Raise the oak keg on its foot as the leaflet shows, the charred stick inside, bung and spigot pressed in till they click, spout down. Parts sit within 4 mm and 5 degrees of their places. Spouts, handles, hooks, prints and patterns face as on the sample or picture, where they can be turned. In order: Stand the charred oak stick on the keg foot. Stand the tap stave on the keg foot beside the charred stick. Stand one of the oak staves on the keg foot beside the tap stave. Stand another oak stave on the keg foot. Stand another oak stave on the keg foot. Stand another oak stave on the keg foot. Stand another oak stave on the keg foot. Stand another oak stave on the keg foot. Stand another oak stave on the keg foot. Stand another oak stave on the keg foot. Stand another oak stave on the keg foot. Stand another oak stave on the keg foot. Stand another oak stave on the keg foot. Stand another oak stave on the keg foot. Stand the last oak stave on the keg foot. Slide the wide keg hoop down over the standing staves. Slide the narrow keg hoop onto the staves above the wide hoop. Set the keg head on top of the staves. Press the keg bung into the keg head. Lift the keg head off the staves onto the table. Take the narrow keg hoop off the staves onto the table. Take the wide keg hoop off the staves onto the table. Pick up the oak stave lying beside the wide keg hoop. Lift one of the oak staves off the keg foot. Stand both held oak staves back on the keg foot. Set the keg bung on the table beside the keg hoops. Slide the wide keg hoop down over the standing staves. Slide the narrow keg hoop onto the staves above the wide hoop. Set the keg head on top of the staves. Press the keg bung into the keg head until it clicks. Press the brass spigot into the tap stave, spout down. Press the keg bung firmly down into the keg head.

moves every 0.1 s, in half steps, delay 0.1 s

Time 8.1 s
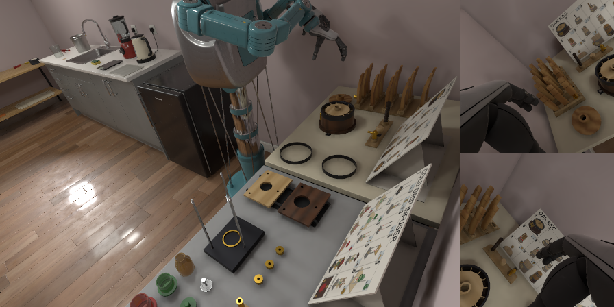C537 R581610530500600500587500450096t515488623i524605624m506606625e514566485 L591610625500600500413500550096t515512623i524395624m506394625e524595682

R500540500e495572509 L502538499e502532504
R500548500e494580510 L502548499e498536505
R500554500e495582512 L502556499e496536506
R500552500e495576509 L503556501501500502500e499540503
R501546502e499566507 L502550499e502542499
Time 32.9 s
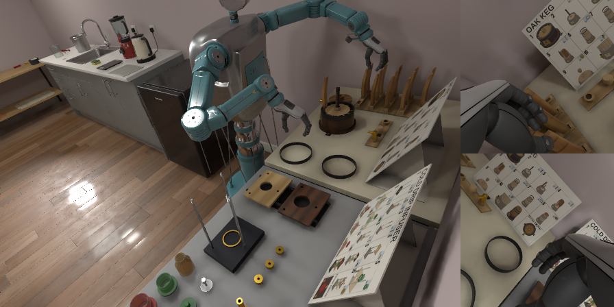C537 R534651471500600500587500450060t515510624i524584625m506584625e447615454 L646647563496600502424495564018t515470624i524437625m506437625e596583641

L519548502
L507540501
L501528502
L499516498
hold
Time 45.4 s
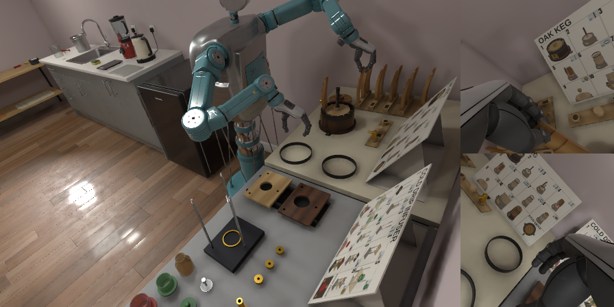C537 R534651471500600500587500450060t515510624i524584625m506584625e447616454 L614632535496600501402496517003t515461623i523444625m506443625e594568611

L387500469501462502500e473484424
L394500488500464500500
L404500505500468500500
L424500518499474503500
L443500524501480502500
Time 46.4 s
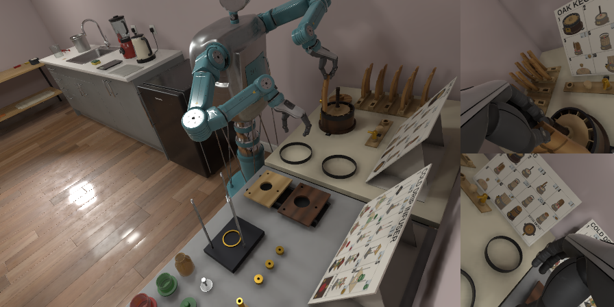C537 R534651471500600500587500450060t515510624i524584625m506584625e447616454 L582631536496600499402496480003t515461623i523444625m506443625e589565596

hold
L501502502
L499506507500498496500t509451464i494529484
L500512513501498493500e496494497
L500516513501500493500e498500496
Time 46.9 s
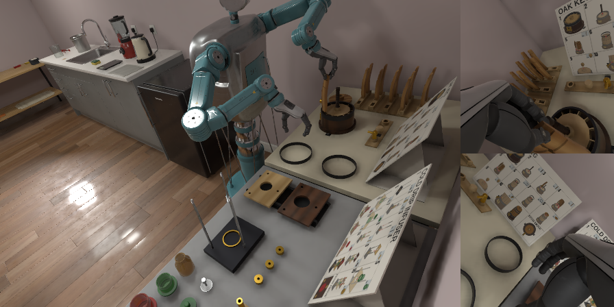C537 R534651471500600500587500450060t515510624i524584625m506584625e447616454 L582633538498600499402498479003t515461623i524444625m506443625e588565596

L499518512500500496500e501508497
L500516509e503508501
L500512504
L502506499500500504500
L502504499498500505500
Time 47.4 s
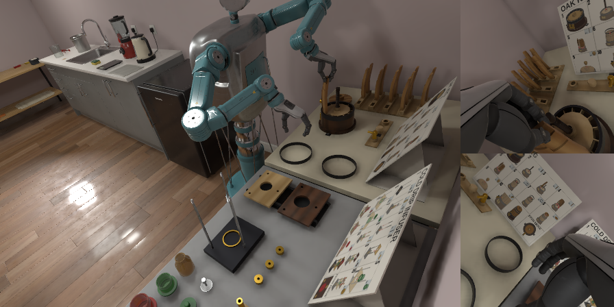C537 R534651471500600500587500450060t515510624i524584625m506584625e447616454 L582636539499600500402499479003t515461623i524444625m506443625e589566596

L500506500
L500510500
L500516500502500499500
L498518501501500497500
L497516499501500497500
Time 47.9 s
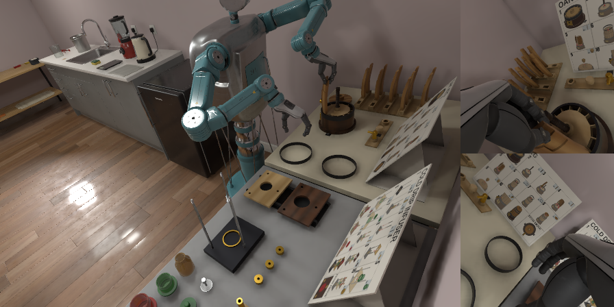C537 R534651471500600500587500450060t515510624i524584625m506584625e447616454 L582640539499600499402499479003t515461624i524444625m506443625e589568596

L497512499501500497500
L499508498
hold
hold
L500500500
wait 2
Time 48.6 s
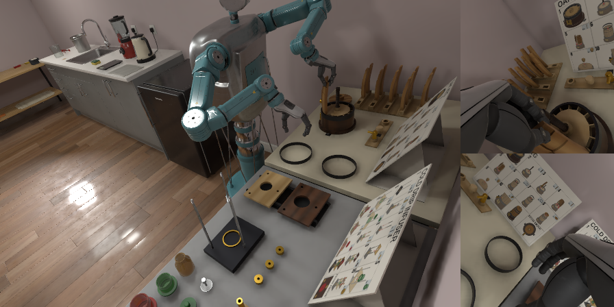C537 R534651471500600500587500450060t515510624i524584625m506584625e447616454 L582641539500600500402500479003t515461623i524444625m506443625e589569594

hold
Lt507456472i494525487m498523486
Lt502479491i498511495m499510495
L501502502t500501500i500499500m500500501
Lt500501500m500499500
Lt500501500i499498500m500498500
Lt500501499i500498500m500498499
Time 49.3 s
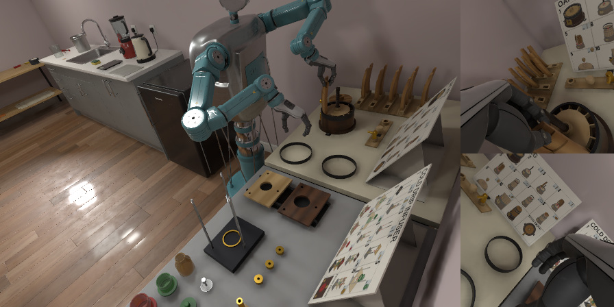C537 R534651471500600500587500450060t515510624i524584625m506584625e447616454 L582641539500600500402500479008t515464624i524442626m506441625e589569595

Lt500504500i500496500m500496500
Lt500507500i500494500m500494500
Lt500505501i500496500
Lm500499500
hold
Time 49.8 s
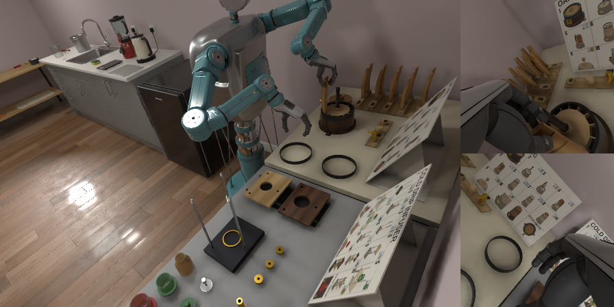C537 R534651471500600500587500450060t515510624i524584625m506584625e447616454 L582641539500600500402500479019t515470624i524436625m506435625e589569595

hold
L498498501
L498490501
L500478500
L511462504500502500500
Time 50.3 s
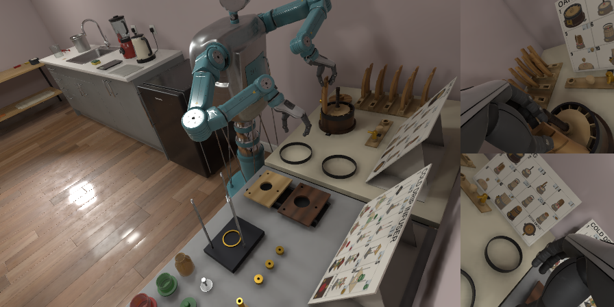C537 R534651471500600500587500450060t515510624i524584625m506584625e447616454 L582639539500600500402500479019t515470625i524436625m506437625e589568595

L522450509500506500500
L547458523500516500500
L576474536500526500500
L599492547501534502500e525496608
L610500550499538503500e519506615
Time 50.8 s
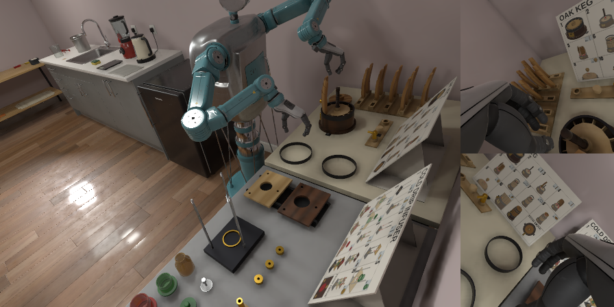C537 R534651471500600500587500450060t515510624i524584625m506584625e447616454 L597631546499600500400499497019t515470625i524436625m506437625e594564613

L613506551499538503500e512512615
L613508551501538502500
L611514552500538500500
L611522552500538500500
L608530551500538500500
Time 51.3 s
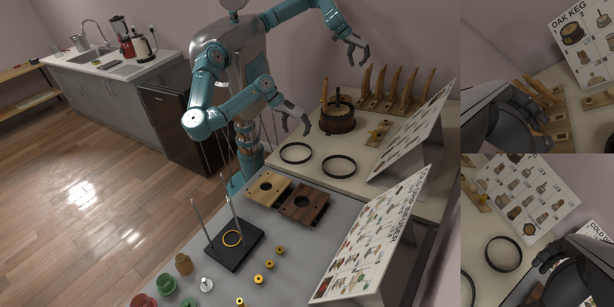C537 R534651471500600500587500450060t515510624i524584625m506584625e446615454 L627634560497600500405497531019t515470625i524436625m506437625e595570639

L607536550501538502500
L604540549501536502500e498526523
L599542547500534500500
L581544538501530497500
L561546528501522497500
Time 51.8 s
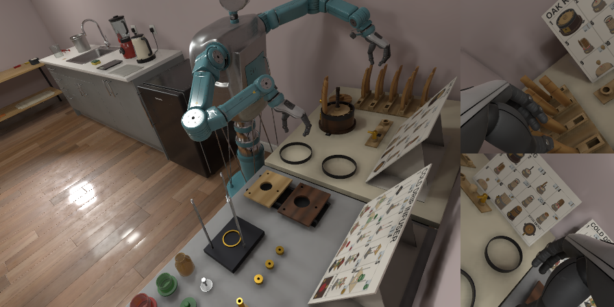C537 R534651471500600500587500450060t515510624i524584625m506584625e447615454 L655646573496600502420496560019t515470625i524436625m506437625e595579644

L537548515502514499500
L517548507
L505540502500502500500
L500528500
hold
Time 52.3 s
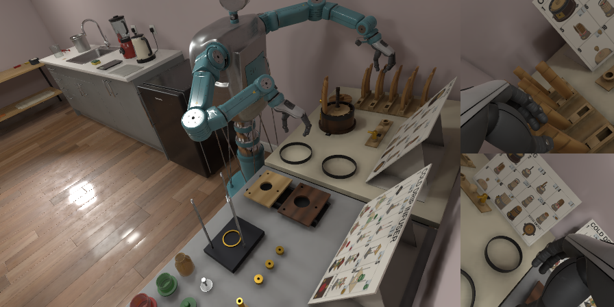C537 R534651471500600500587500450060t515510624i524584625m506584625e447615454 L658655575496600503423495564019t515470625i524436625m506437625e596585641

L500504500
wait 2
L499502498t500497500i500502500m500501500
Lt500494500i500505500m500504500
L499502498t500494500i500505500
L500502500t500494500i500506500m500505500
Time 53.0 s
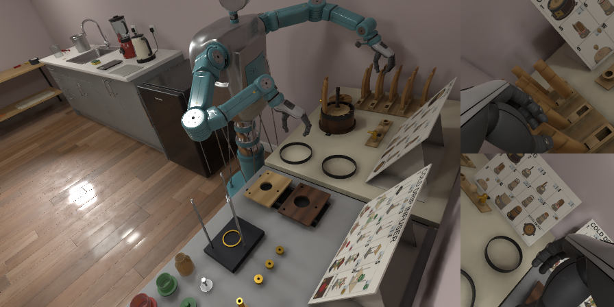C537 R534651471500600500587500450060t515510624i524584625m506584625e447615454 L658656574496600503423495564013t515467625i524439626m506439625e596586641

Lt500495500i500506500m500505500
L500500500t500499500i500506500m500505500
Lt501489496i498506498m500504498
L500498500t504466483i496515492m499513492
L500490500t508450466i494523486m498521485
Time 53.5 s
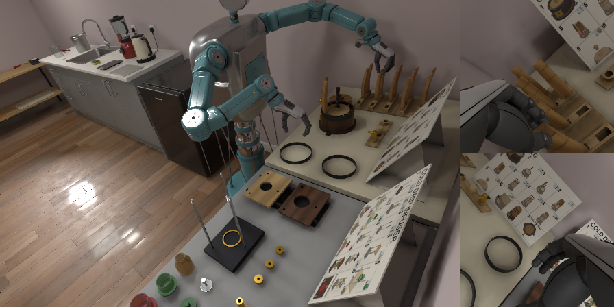C537 R534651471500600500587500450060t515510624i524584625m506584625e447615454 L658656574496600503423495564005t515464625i524445626m507443625e596586641

L500476500t510448461i494527484m498525483
L500454500
L496436497t510450463m498526484e497466508
L486426489500494500500e494454510
L471426478500484500500
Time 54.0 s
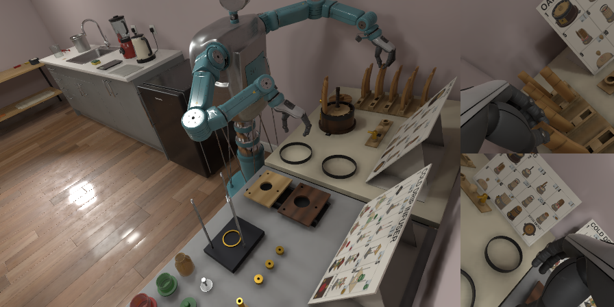C537 R534651471500600500587500450060t515510624i524584625m506584625e447615454 L658645574497600503423496563003t514461623i524444625m506443625e596579643

L452436461500472500500
L432452444501462502500
L415470433501452502500
L407482425500446500500
L405492422500444500500e502470414
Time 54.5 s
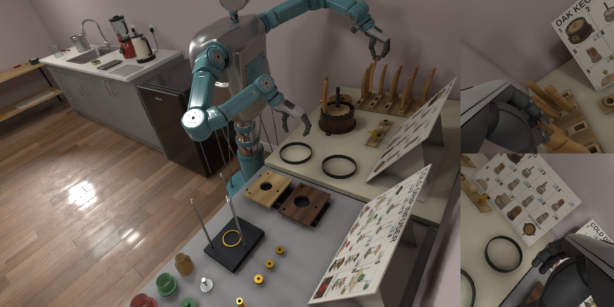C537 R534651471500600500587500450060t515510624i524584625m506584625e447615454 L641632561496600502407495535003t514461624i524444625m506442625e595569635

L405496420500444500500e496468393
L403500421500444500500
L402500424500444500500
L401500426499444503500
L401500431501446502500e463500380
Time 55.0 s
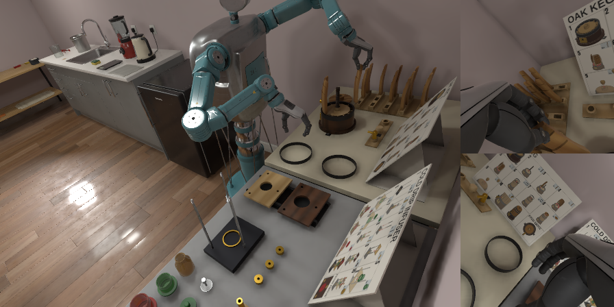C537 R534651471500600500586500450060t515510624i524584625m506584625e447616454 L615632540496600499401496485003t514461624i524444625m506442625e592565605

L402500446500450500500e460502397
L405500462500452500500e463506420
L418502483500460500500e472506447
L436500496500470500500e480500468
L455500504500480500500
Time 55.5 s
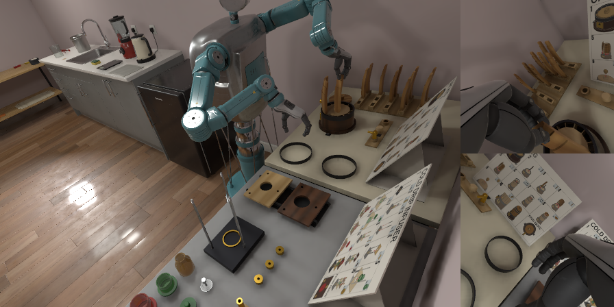C537 R534651471500600500587500450060t515510624i524584625m506584625e447616454 L591632530497600498416496446003t514461624i524444625m506442625e583565586

L474500506501486502500
L488500504
hold
hold
L498504505501496497500
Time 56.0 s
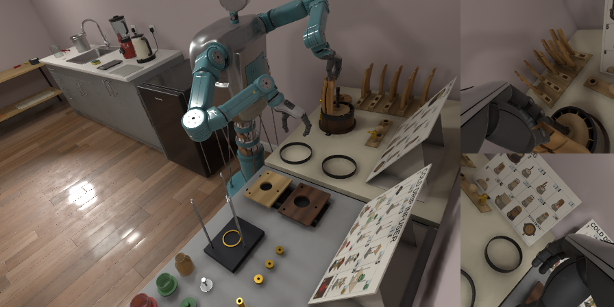C537 R534651471500600500587500450060t515510624i524584625m506584625e447616454 L586632531496600498421496439003t514461624i524444625m506442625e583566585

L495510509504492494500
L493518512504490496500
L495520512504492496500
L497516508t511451463i494528484m498527482
L499510503500500500500
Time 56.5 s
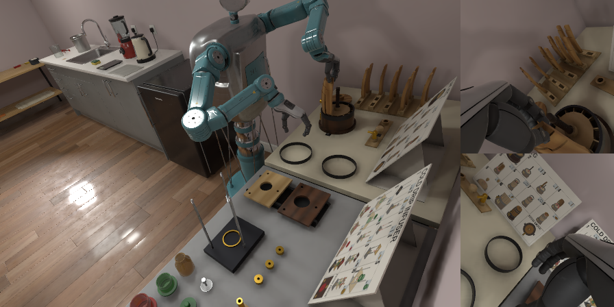C537 R534651471500600500587500450060t515510624i524584625m506584625e447616454 L585635533500600501425501434003t514461624i524444625m506442625e582568583

L500508500497500504500
L502506499496500506500
L500506500
L500510500
L500516500501500497500
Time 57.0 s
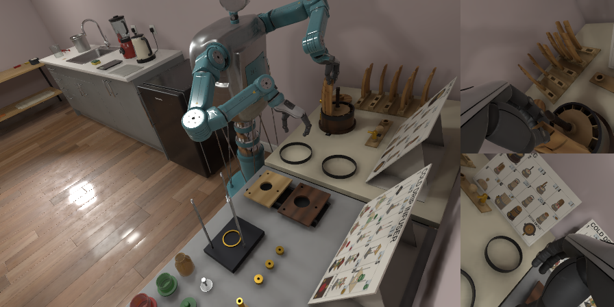C537 R534651471500600500587500450060t515510624i524584625m506584625e447616454 L585638533498600499424497434003t514461623i523444625m506443625e583569584

L499518498
L497516499501500497500
L497514499503500496500
hold
hold
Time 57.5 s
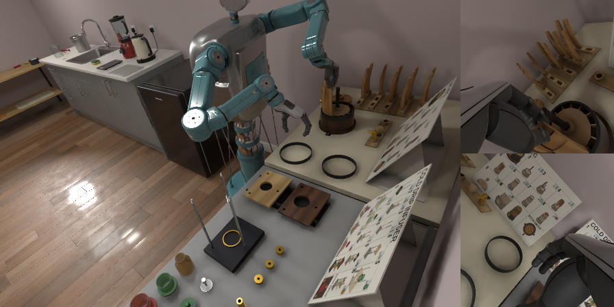C537 R534651471500600500587500450060t515510624i524584625m506584625e447616454 L585641533500600500424501434002t514461623i523444625m506443625e582571582

hold
L500500500
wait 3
Lt508456472i495525487m498523485
L502502499t503479492i498511496m499511495
Lt500501500i500499500m500500501
Lt500501500i500499500m500499500
Lt500501500i500498500m500498500
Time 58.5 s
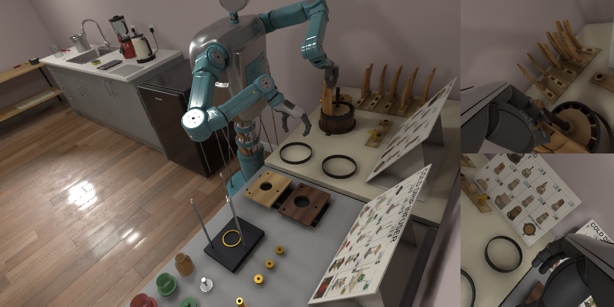C537 R534651471500600500587500450060t515510624i524584625m506584625e447616454 L585641533500600501424501434006t514463624i524443625m506442625e582571582

Lt500501499i500498499m500498499
Lt500504499i500496499m500496499
L501500502t501507500i500494500m500493500
Lm500495501
L500500500t501504501i500498501m500499501
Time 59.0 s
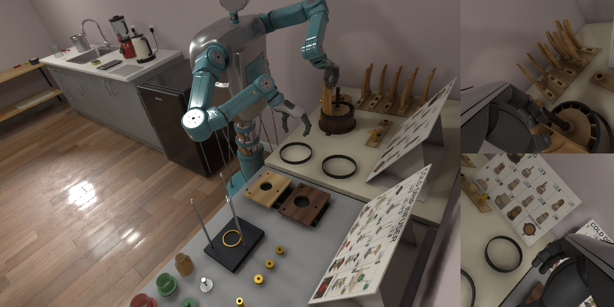C537 R534651471500600500587500450060t515510624i524584625m506584625e447616454 L585641533500600501424501434017t515468624i524437625m506436625e582571582

hold
hold
L500498500t500499500
L500490500
L500478500
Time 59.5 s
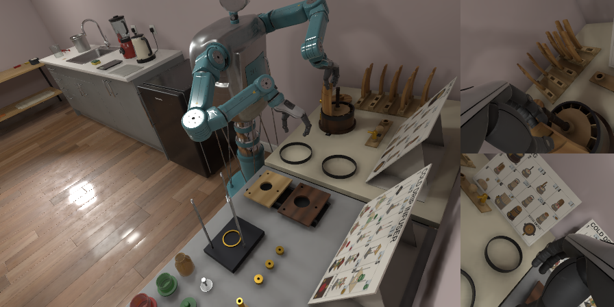C537 R534651471500600500587500450060t515510624i524584625m506584625e447616454 L585641533500600501424501434019t515470624i524436626m506436625e582571582

L500460500e494464505
L501446502e488448508
L500450500e489458505
L500466500e496480504
L500480500e498488505
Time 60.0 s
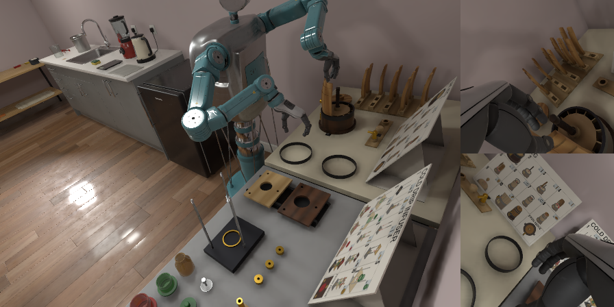C537 R534651471500600500587500450060t515510624i524584625m506584625e447616454 L585630533500600500424500435019t515470624i524436626m506436625e581562584

hold
hold
hold
hold
B500501496
B500502488
